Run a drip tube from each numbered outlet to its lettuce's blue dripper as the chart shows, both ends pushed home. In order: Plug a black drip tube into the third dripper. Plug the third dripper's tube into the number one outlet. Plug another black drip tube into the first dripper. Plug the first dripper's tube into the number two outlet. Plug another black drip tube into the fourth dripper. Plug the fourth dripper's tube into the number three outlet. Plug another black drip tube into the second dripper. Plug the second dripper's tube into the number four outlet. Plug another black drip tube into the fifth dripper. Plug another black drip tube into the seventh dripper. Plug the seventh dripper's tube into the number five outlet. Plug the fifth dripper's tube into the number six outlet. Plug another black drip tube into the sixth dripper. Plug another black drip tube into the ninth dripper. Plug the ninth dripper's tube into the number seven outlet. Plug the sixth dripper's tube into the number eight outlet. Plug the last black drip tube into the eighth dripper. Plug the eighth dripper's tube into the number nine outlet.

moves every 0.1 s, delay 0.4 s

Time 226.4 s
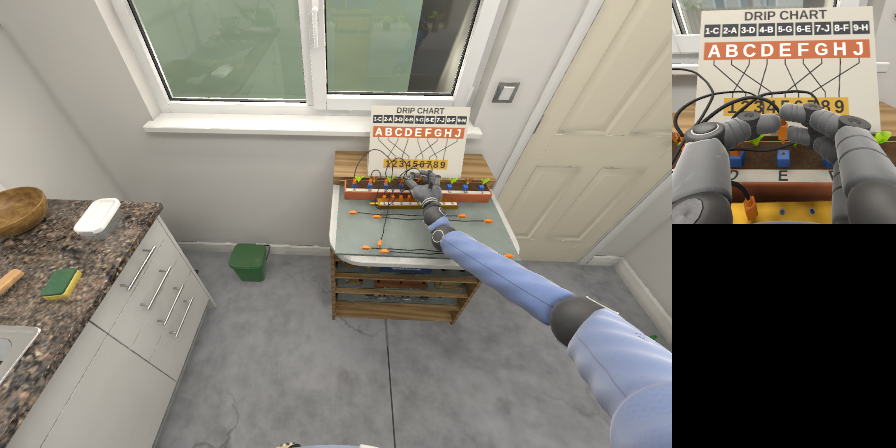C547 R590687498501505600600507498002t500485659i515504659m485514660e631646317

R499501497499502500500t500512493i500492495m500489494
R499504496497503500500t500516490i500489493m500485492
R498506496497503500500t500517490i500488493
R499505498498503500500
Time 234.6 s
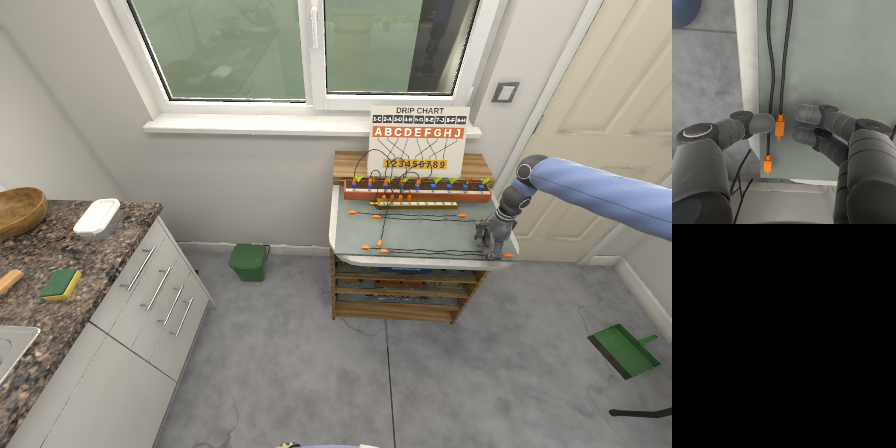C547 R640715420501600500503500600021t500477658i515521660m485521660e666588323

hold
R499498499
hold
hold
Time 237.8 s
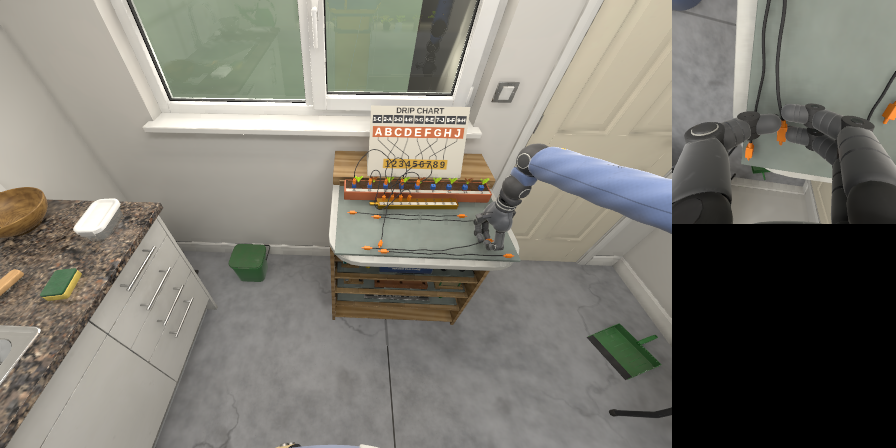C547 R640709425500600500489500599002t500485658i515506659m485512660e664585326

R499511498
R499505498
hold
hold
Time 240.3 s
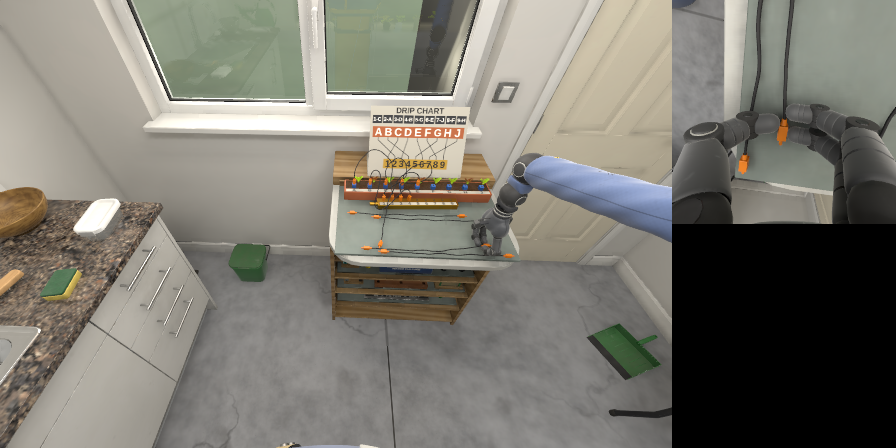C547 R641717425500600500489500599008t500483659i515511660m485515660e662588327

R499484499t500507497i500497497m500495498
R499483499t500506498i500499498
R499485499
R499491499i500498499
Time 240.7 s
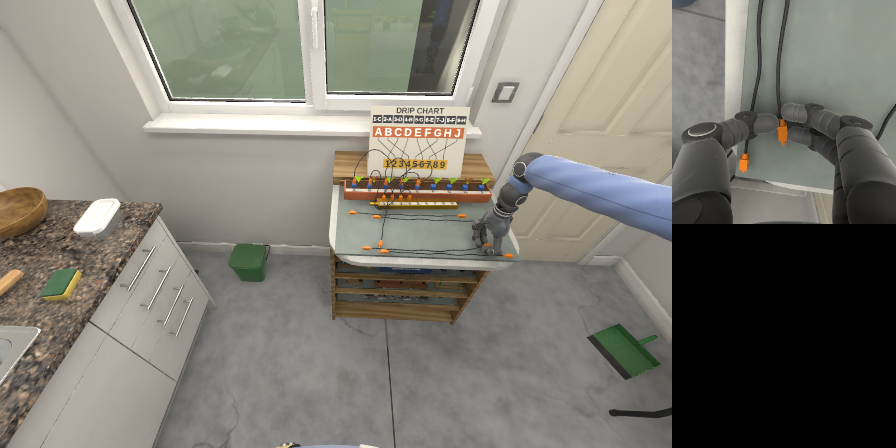C547 R641716425500600500489500599006t500482659i515505661m485516660e662588327

hold
R499498499t500505498
Ri500497498m500495498
hold
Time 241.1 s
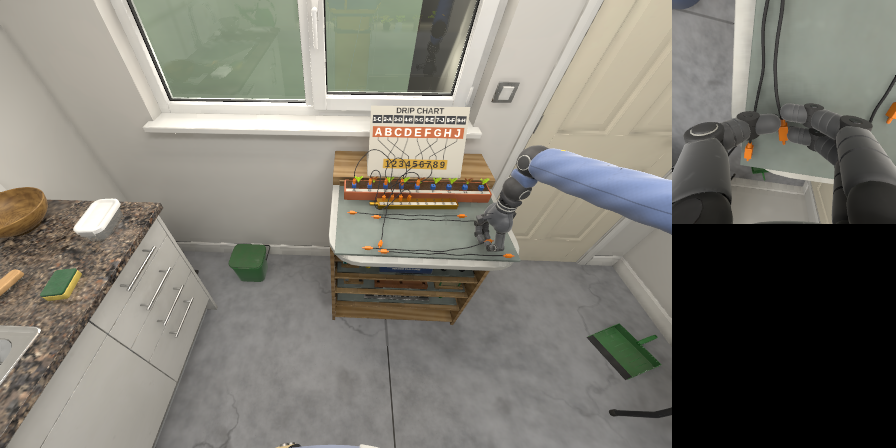C547 R641710425500600500489500599003t500484658i515505659m485515660e664585326

Rt500505497i500496498m500494498
hold
Rt500506497
hold
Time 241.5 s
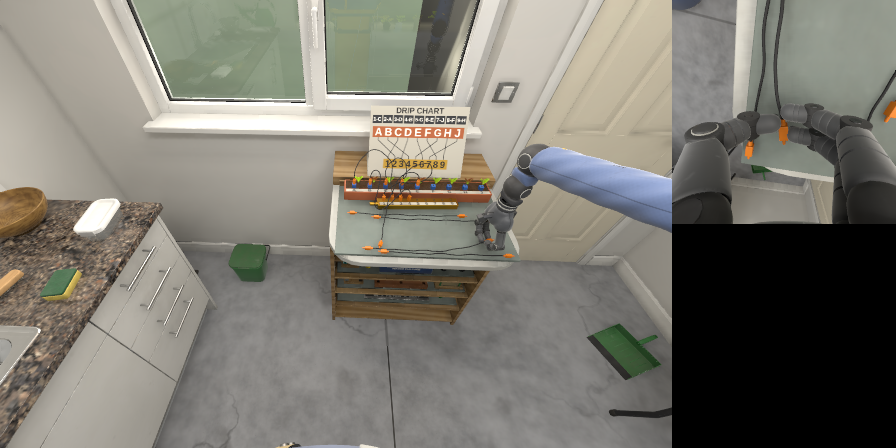C547 R641709425500600500489500599003t500485658i515505660m485515660e664585326

hold
hold
hold
R502496502502502502500
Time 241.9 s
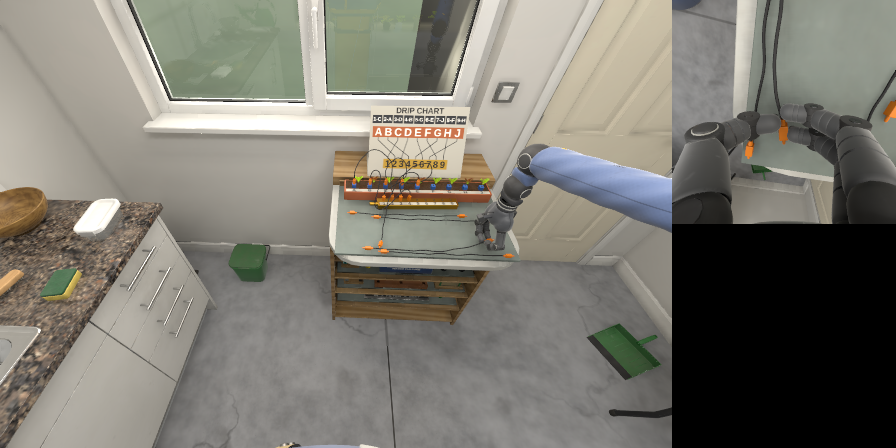C547 R641709425500600500489500599003t500485658i515505659m485515660e664585326

R506494506504506504500
R513491511508511508500i500496498m500493497
R519489516512515513500
R525486520516518517500t500507496
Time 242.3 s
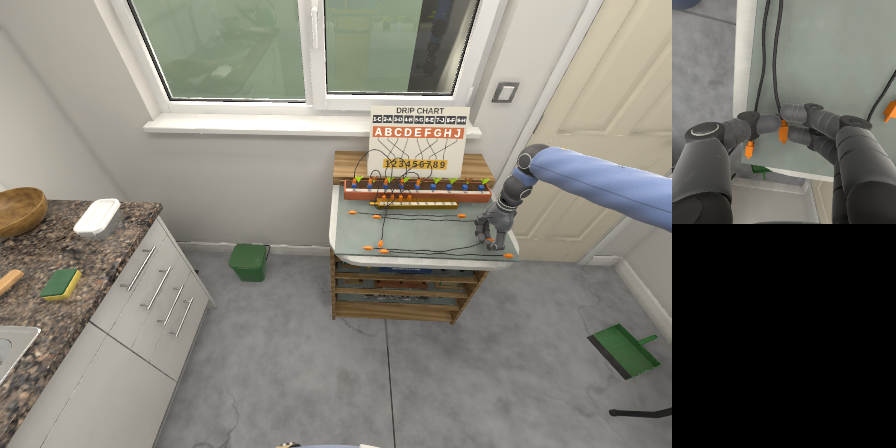C547 R641709425500600500489500599003t500485658i515505659m485515660e664585326

R528484524518521519500t500508496i500495497m500492497
R529483526519522519500t500509495i500494496m500492496
R527483526519523520500t500510495i500493496m500491496e517514464
R522484526520523520500e514518465
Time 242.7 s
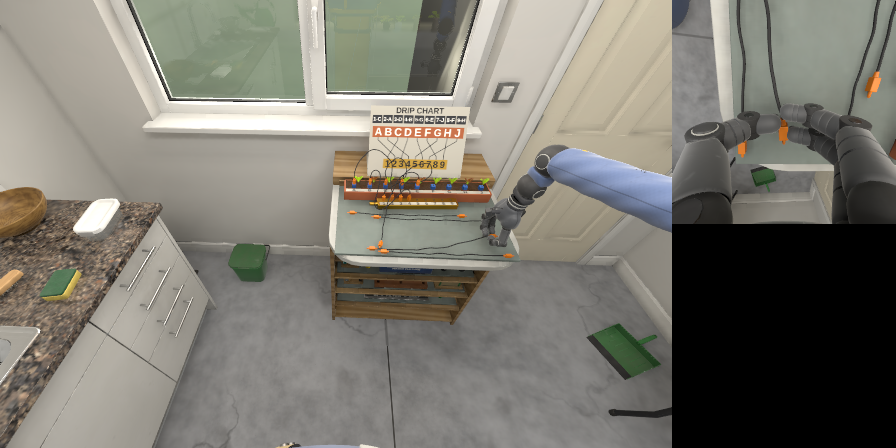C547 R646707430490599511505489599002t500485658i515505659m485514660e670586318

R514485525520523520500e510522467
R500486523520522519500e507523471
R488486522519522519500e502527475
R476487522519522520500e496535480
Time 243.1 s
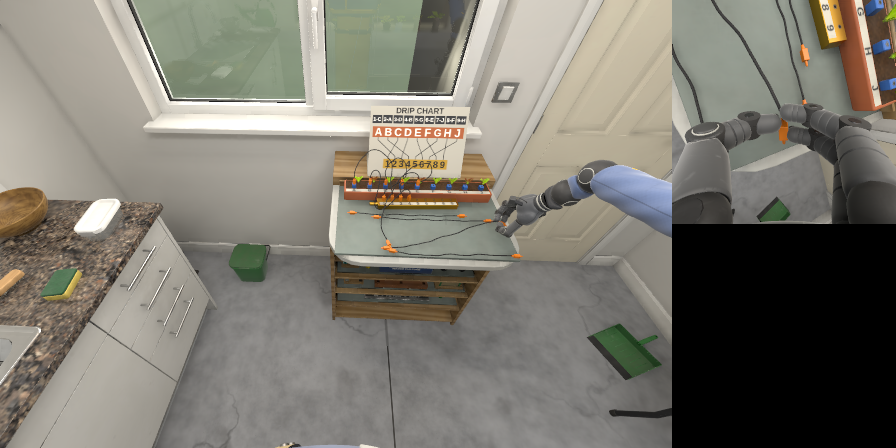C547 R657700443472587541541472587002t500485658i515504659m485514660e679590303

R469488523520523520500e489542485
R465489523520524520500
R464489523520524520500
R465489523520523520500
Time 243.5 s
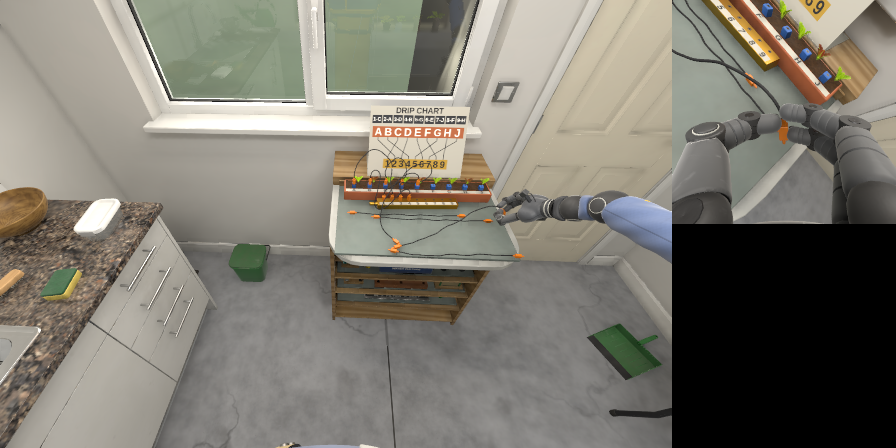C547 R658694455470564571574469560001t500485659i515504659m485514660e682598291

R465489524519523519500e457561513
R466492527517520517500e450557522
R468494531515516514500e445551529
R473498535511511509500e446539535
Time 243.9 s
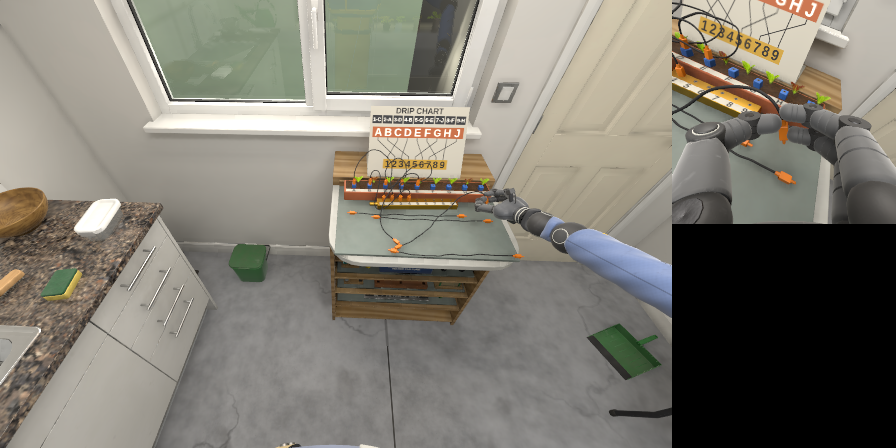C547 R645689466483535592596483524001t500485659i515504659m485514660e676616286

R477501539506507505500e450526539
R481503536503504502500e458515537
R485504529e467508531
R490503519
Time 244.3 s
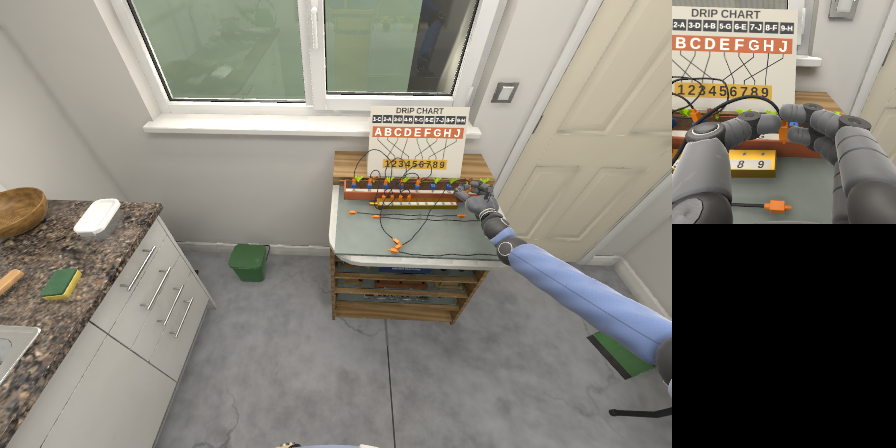C547 R633685479504511599600505495001t500485659i515504659m485514660e658637294

R494501510
R496500503
hold
hold
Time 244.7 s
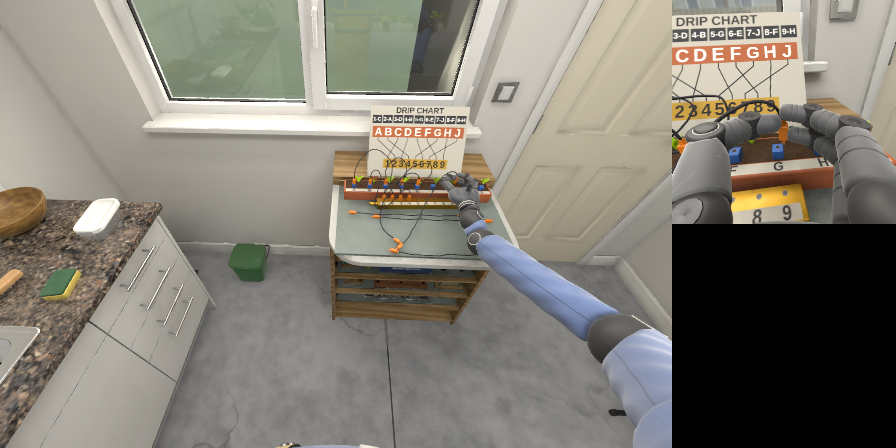C547 R626687494510505599599510490001t500485659i515504659m485514660e642644307

hold
hold
hold
hold
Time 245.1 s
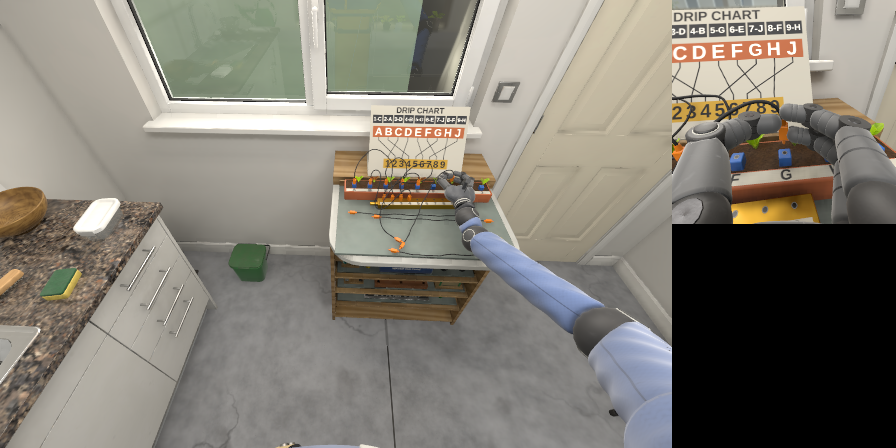C547 R624687497510505599599510489001t500485659i515504659m485514660e639645310

hold
hold
hold
hold
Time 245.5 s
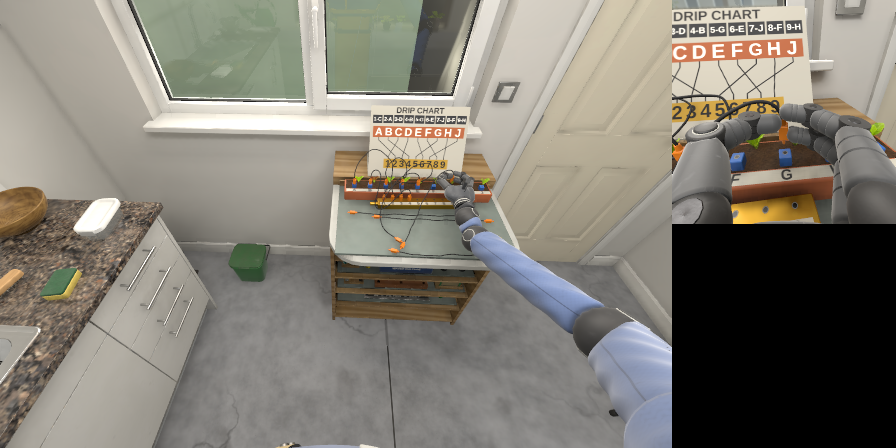C547 R624688497510505599599510489001t500485659i515504659m485514660e639645310

hold
hold
hold
hold
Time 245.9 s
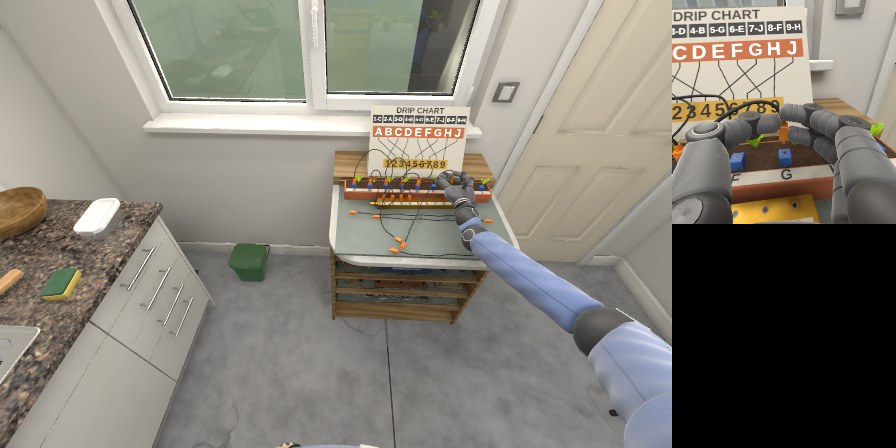C547 R624688497510505599599510489001t500485659i515504659m485514660e639645310

hold
hold
hold
hold
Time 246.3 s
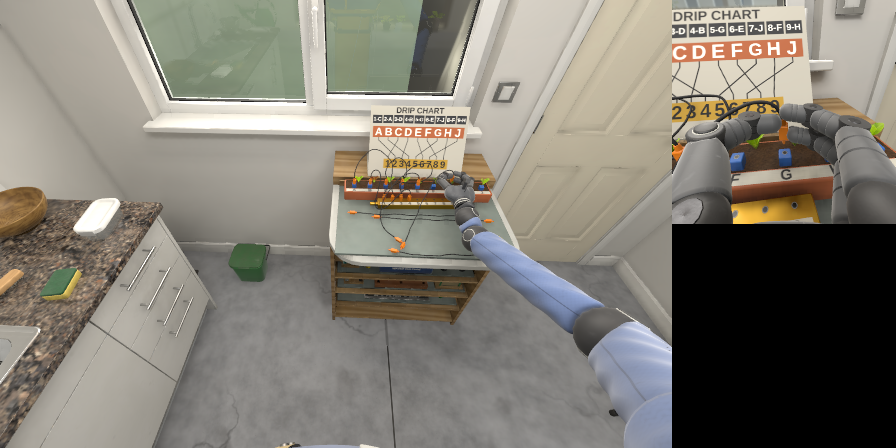C547 R624688497510505599599510489001t500485659i515504659m485514660e639645310

hold
hold
hold
hold
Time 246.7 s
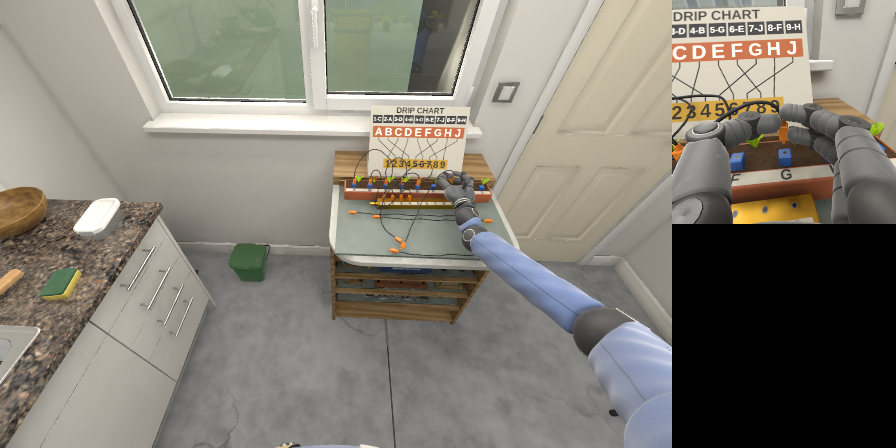C547 R624688497510505599599510489001t500485659i515504659m485514660e639645310

hold
hold
hold
hold
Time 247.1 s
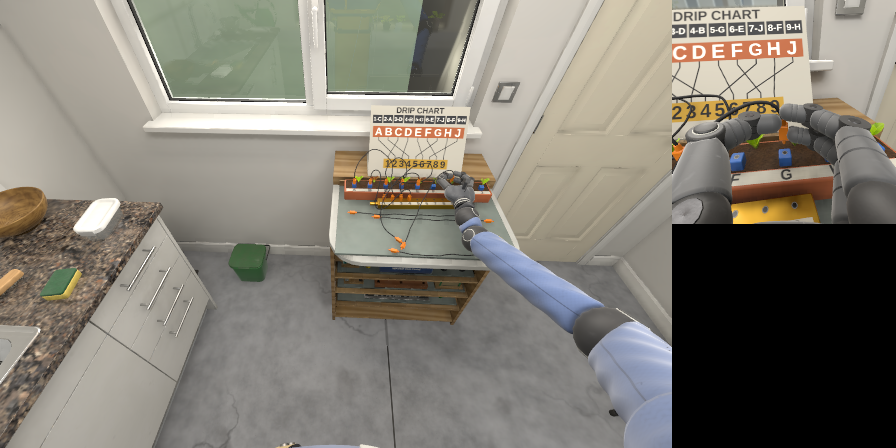C547 R624688497510505599599510489001t500485659i515504659m485514660e639645310

hold
hold
hold
hold
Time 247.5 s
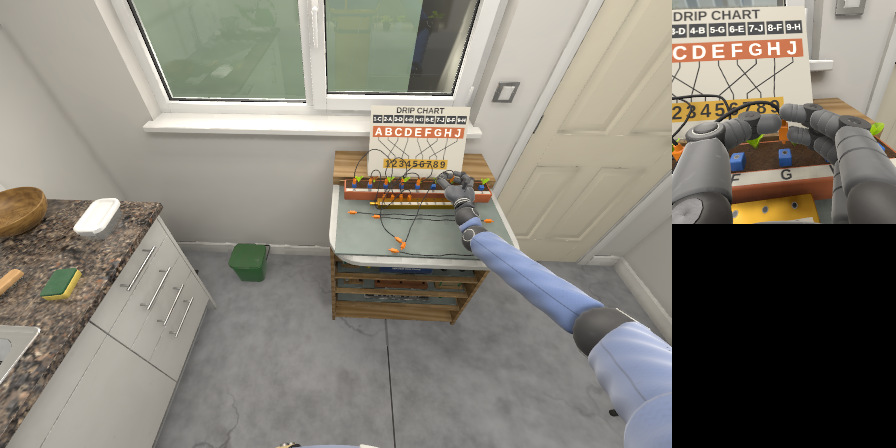C547 R624688497510505599599510489001t500485659i515504659m485514660e639645310

hold
hold
hold
hold
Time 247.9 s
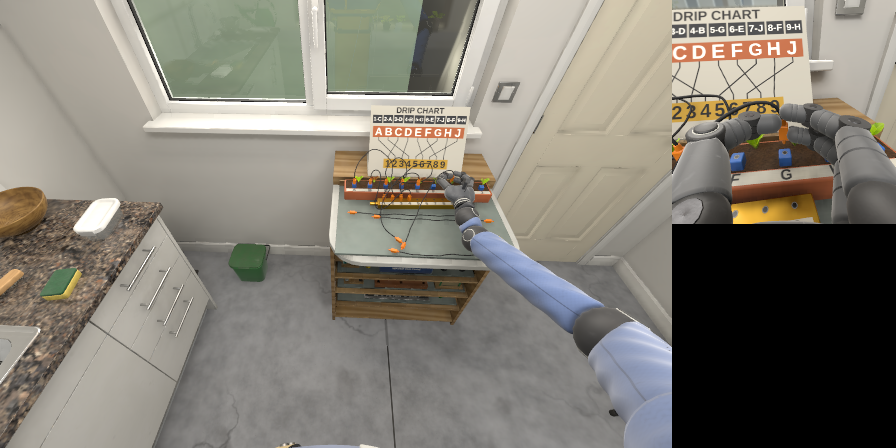C547 R624688497510505599599510489001t500485659i515504659m485514660e639645310

hold
hold
hold
hold
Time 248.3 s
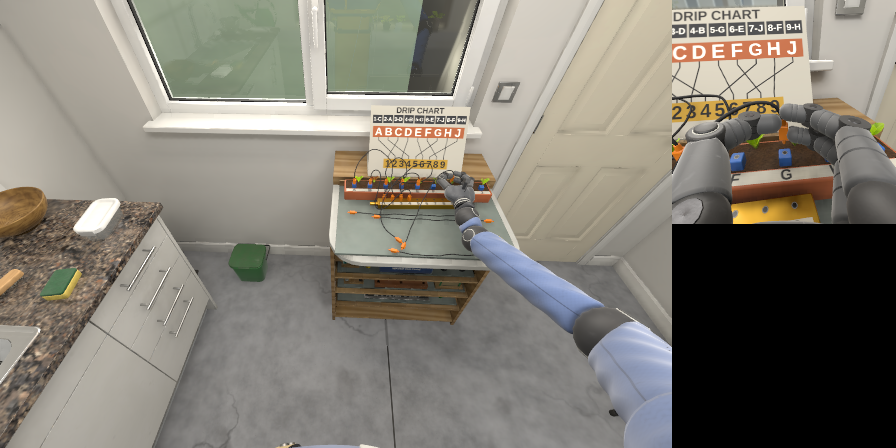C547 R624688497510505599599510489001t500485659i515504659m485514660e639645310

hold
hold
hold
hold
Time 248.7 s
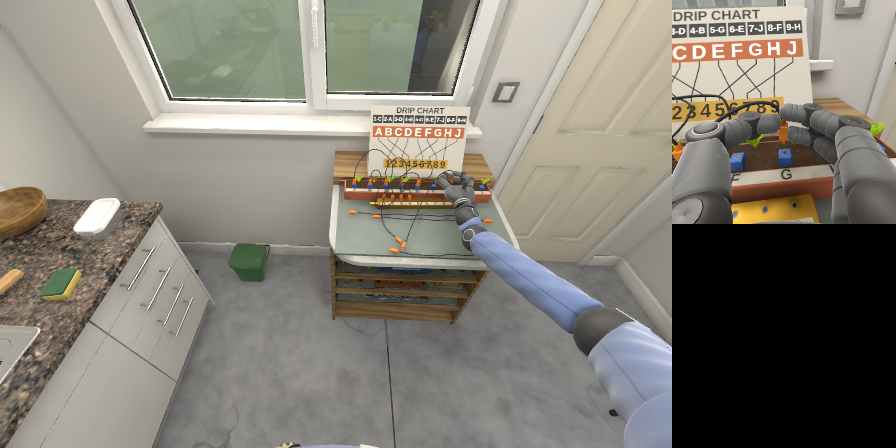C547 R624688497510505599599510489001t500485659i515504659m485514660e639645310

hold
hold
hold
hold
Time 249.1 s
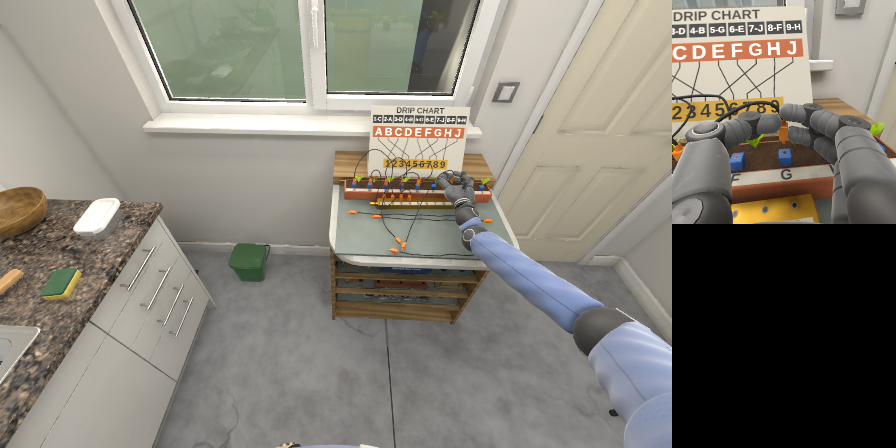C547 R624688497510505599599510489001t500485659i515504659m485514660e639645310

hold
hold
hold
hold
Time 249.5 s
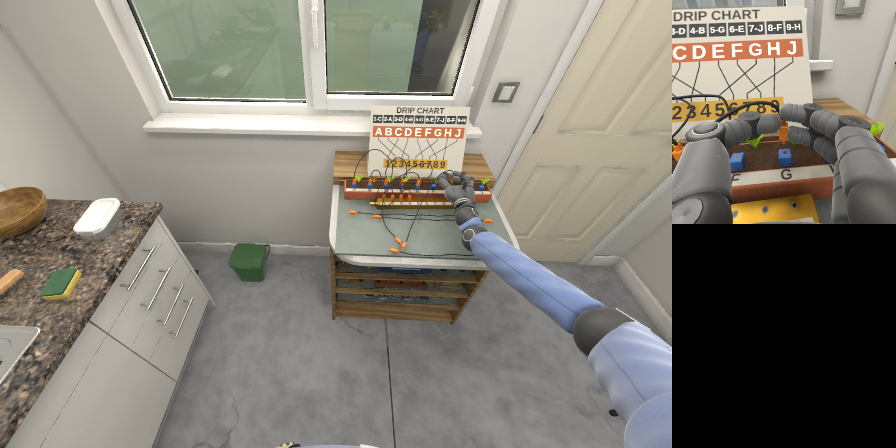C547 R624688497510505599599510489001t500485659i515504659m485514660e639645310

hold
hold
hold
hold
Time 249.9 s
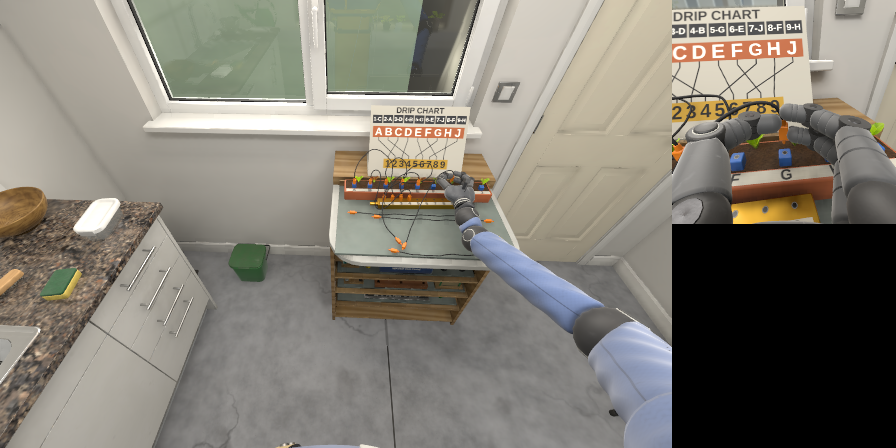C547 R624688497510505599599510489001t500485659i515504659m485514660e639645310

hold
hold
hold
hold
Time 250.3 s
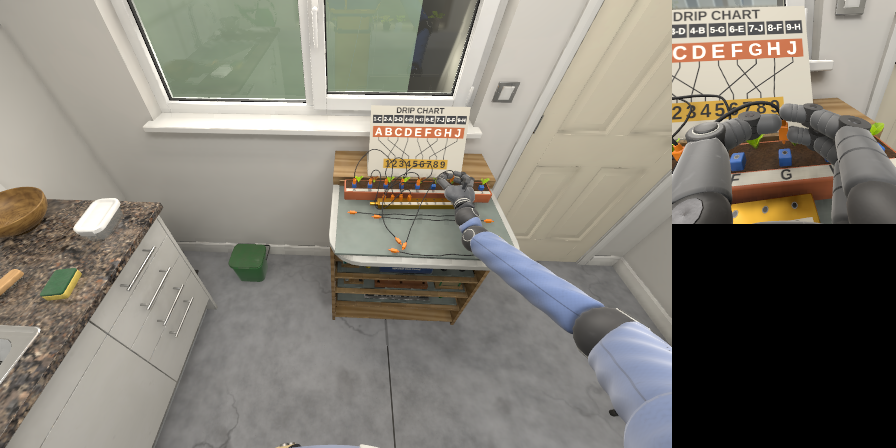C547 R624688497510505599599510489001t500485659i515504659m485514660e639645310

hold
hold
hold
hold
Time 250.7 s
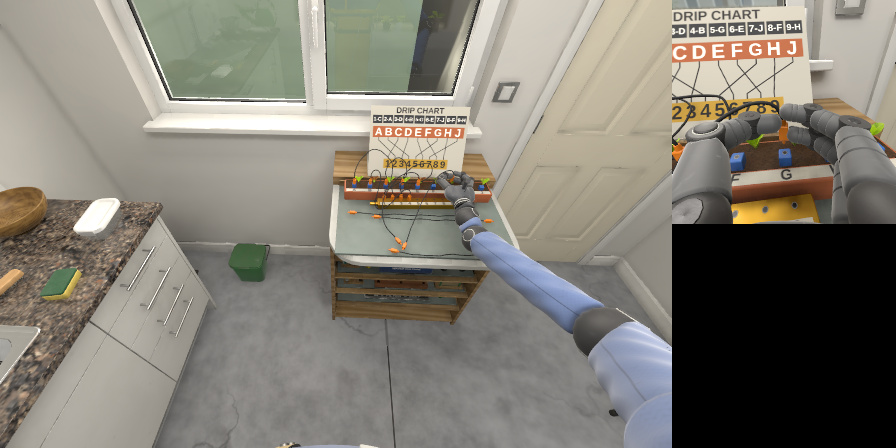C547 R624688497510505599599510489001t500485659i515504659m485514660e639645310

hold
hold
hold
hold
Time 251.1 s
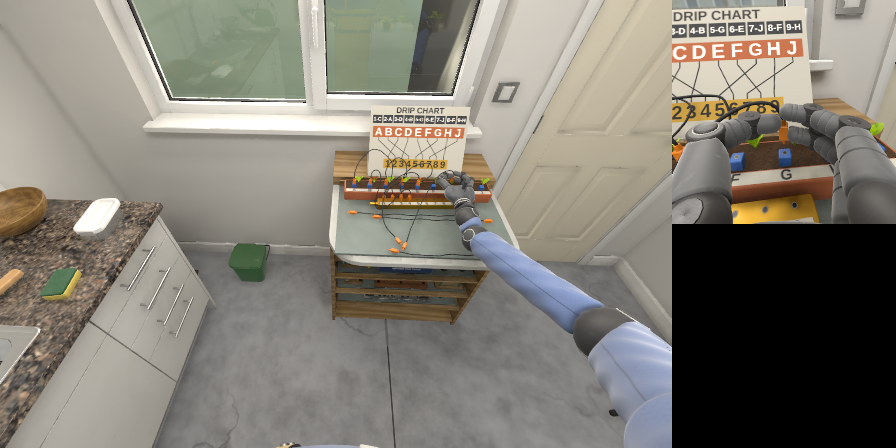C547 R624688497510505599599510489001t500485659i515504659m485514660e639645310

hold
R506496498
R514492497
R526488495
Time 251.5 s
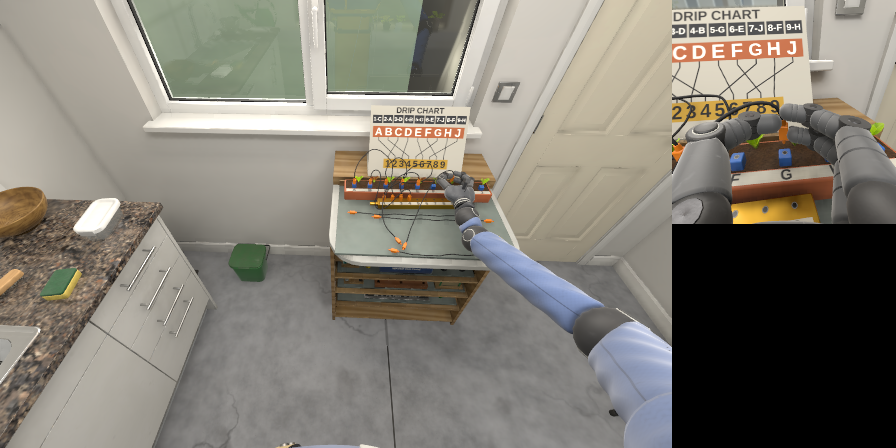C547 R624688497510505599599510489001t500485659i515504659m485514660e639645310

R535484494e518487495
R540482493e521484494
R539482493e519485494
R529486494
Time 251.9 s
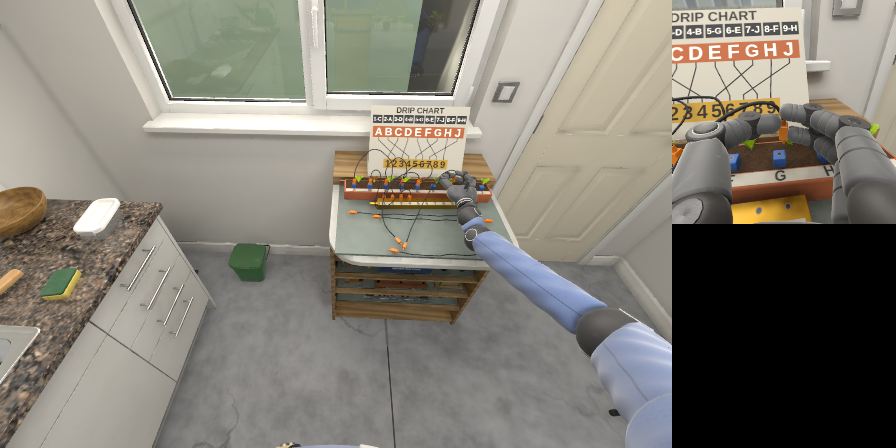C547 R627687496510506599599510489001t500485659i515504659m485514660e640644309

R515490496
R493498499
R474505502
R460511505e478512512
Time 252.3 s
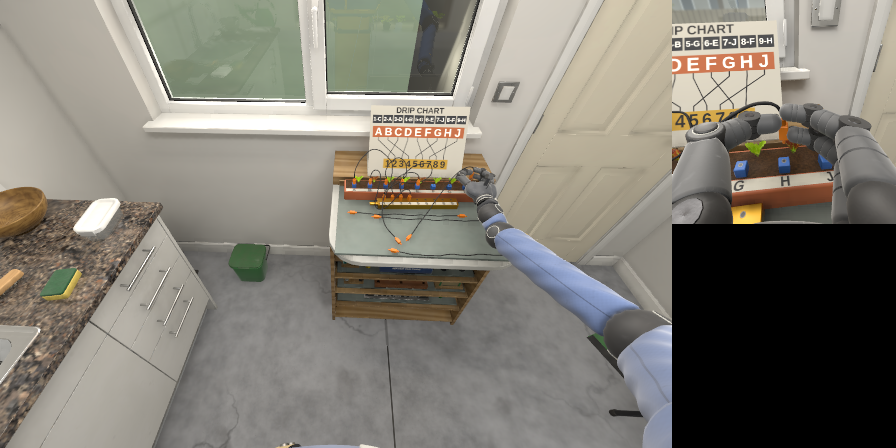C547 R643681494510505599599510489001t500485659i515504659m485514660e649638306

R458512505e476512514
R462512504
R470511503
R479509501
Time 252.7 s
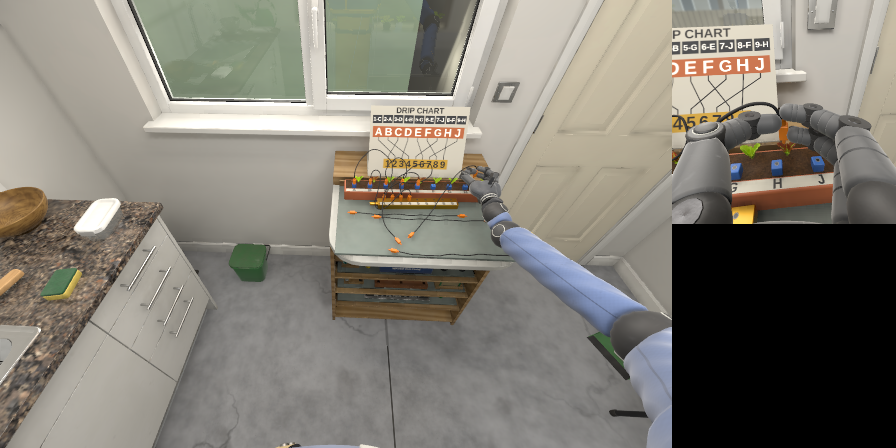C547 R642680494510506599599510490001t500485659i515504659m485514660e649639305

R488505499
R495501499
R498499499
hold
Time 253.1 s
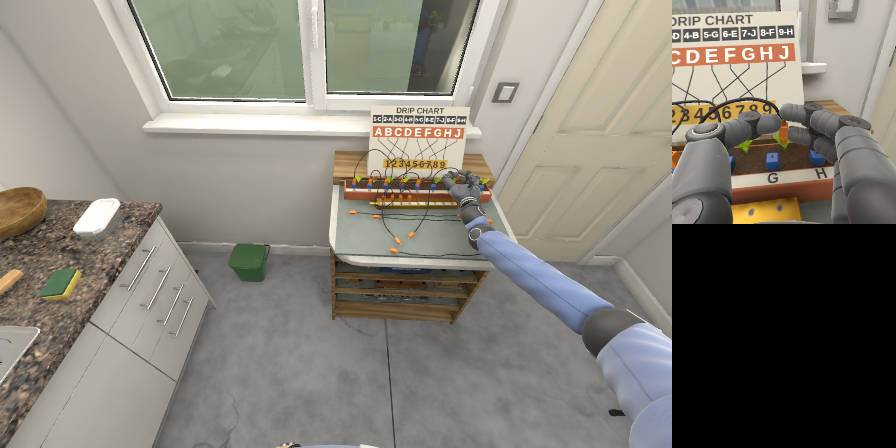C547 R627686496510506599599510489001t500485659i515504659m485514660e641644309

hold
hold
hold
hold
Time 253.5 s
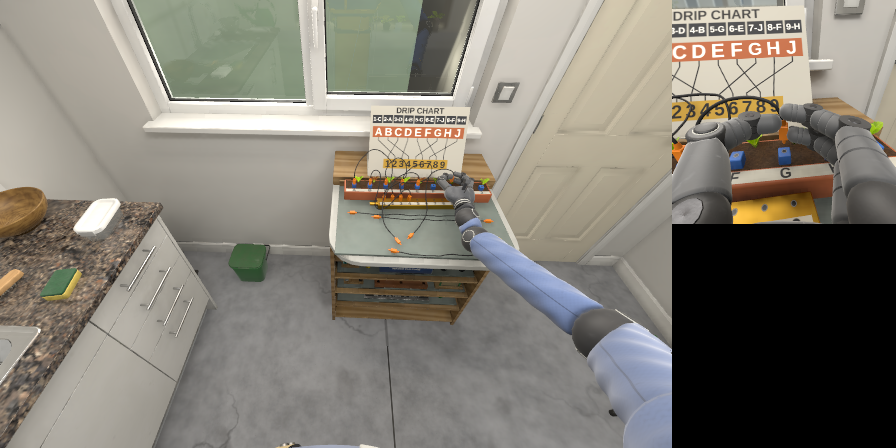C547 R624688496510505599599510489001t500485659i515504659m485514660e638646310

hold
hold
hold
hold
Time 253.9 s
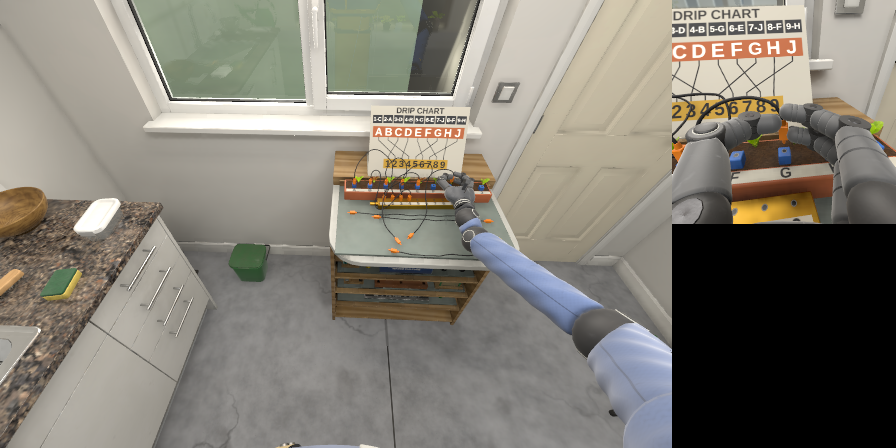C547 R624688496510505599599510489001t500485659i515504659m485514660e638646310

hold
hold
hold
hold
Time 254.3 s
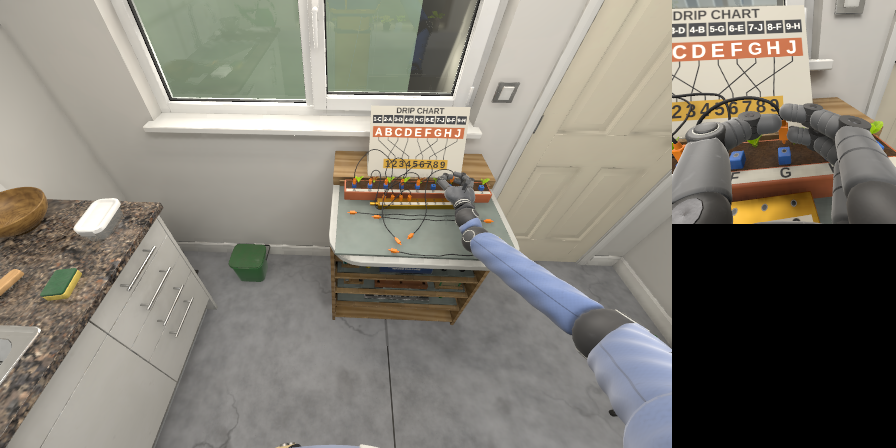C547 R624688496510505599599510489001t500485659i515504659m485514660e638646310

hold
hold
hold
hold
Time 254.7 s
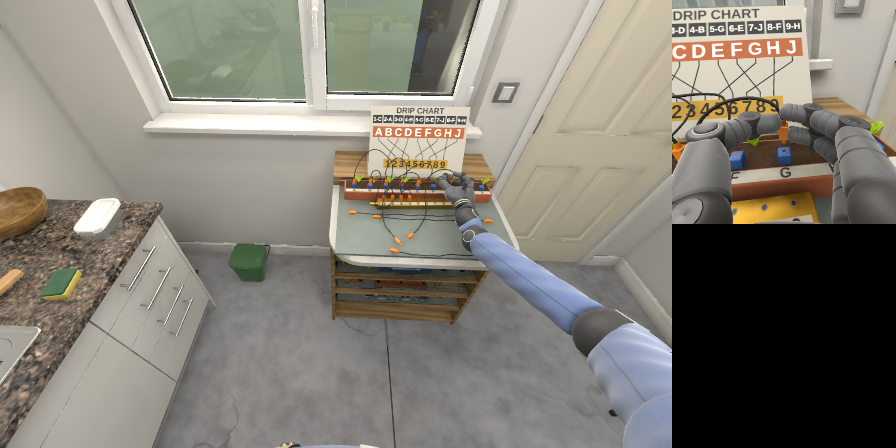C547 R624688496510505599599510489001t500485659i515504659m485514660e638646310

hold
hold
hold
hold
